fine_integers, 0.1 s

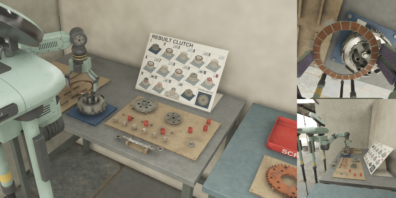R 553 156 101, 0 1 -100, 46 -89 -1, 118. Base. Camera -301 -855 856, 68 50 -53, 61 -79 3
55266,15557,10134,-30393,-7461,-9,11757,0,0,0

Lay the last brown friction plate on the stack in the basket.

55076,11364,10134,-30411,-7748,2,11253,-6,0,0
